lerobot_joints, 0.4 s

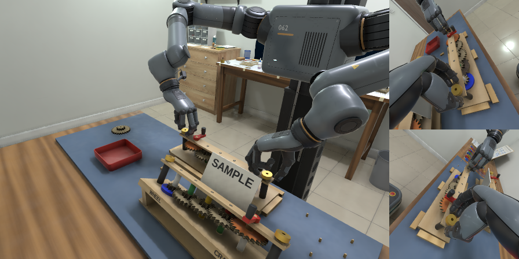R joints 77 76 -90 112 123 -42 -56, 504 -159 911, 0 0 -100, 3 100 0, 33, tips 17 22 124, 26 71 125, 6 71 124, -13 40 67. L joints 87 77 -103 117 118 -30 -42, 503 157 912, 0 0 -100, -22 97 0, 33, tips 17 -22 123, 26 -71 124, 6 -72 125, -13 -40 66. Torso joints 673. Camera 959 362 1260, -62 -64 -45, -73 68 3
{"right_j1.pos": 77.0, "right_j2.pos": 75.7, "right_j3.pos": -90.2, "right_j4.pos": 111.8, "right_j5.pos": 122.6, "right_j6.pos": -41.9, "right_j7.pos": -56.3, "right_grip.pos": 34, "right_thumb_x.pos": 16.9, "right_thumb_y.pos": 21.6, "right_thumb_z.pos": 123.6, "right_index_x.pos": 25.7, "right_index_y.pos": 71.2, "right_index_z.pos": 124.7, "right_middle_x.pos": 5.6, "right_middle_y.pos": 71.2, "right_middle_z.pos": 124.3, "right_ring_x.pos": -13.1, "right_ring_y.pos": 39.9, "right_ring_z.pos": 66.6, "left_j1.pos": 86.7, "left_j2.pos": 77.4, "left_j3.pos": -103.0, "left_j4.pos": 117.2, "left_j5.pos": 117.8, "left_j6.pos": -30.3, "left_j7.pos": -41.7, "left_grip.pos": 34, "left_thumb_x.pos": 16.7, "left_thumb_y.pos": -22.2, "left_thumb_z.pos": 123.4, "left_index_x.pos": 25.7, "left_index_y.pos": -70.9, "left_index_z.pos": 124.2, "left_middle_x.pos": 5.6, "left_middle_y.pos": -71.6, "left_middle_z.pos": 124.8, "left_ring_x.pos": -13.1, "left_ring_y.pos": -40.2, "left_ring_z.pos": 66.3, "t1.pos": 673.0}

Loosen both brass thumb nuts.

{"right_j1.pos": 86.6, "right_j2.pos": 81.2, "right_j3.pos": -108.5, "right_j4.pos": 124.8, "right_j5.pos": 87.6, "right_j6.pos": -20.9, "right_j7.pos": -4.5, "right_grip.pos": 34, "right_thumb_x.pos": 16.6, "right_thumb_y.pos": 21.2, "right_thumb_z.pos": 123.6, "right_index_x.pos": 26.2, "right_index_y.pos": 71.2, "right_index_z.pos": 124.7, "right_middle_x.pos": 5.6, "right_middle_y.pos": 71.3, "right_middle_z.pos": 124.3, "right_ring_x.pos": -13.3, "right_ring_y.pos": 40.0, "right_ring_z.pos": 65.9, "left_j1.pos": 80.0, "left_j2.pos": 70.3, "left_j3.pos": -91.0, "left_j4.pos": 104.3, "left_j5.pos": 131.3, "left_j6.pos": -53.1, "left_j7.pos": -74.1, "left_grip.pos": 34, "left_thumb_x.pos": 16.8, "left_thumb_y.pos": -22.3, "left_thumb_z.pos": 123.4, "left_index_x.pos": 26.1, "left_index_y.pos": -71.0, "left_index_z.pos": 124.2, "left_middle_x.pos": 5.6, "left_middle_y.pos": -71.9, "left_middle_z.pos": 124.8, "left_ring_x.pos": -13.2, "left_ring_y.pos": -40.0, "left_ring_z.pos": 65.9, "t1.pos": 672.1}
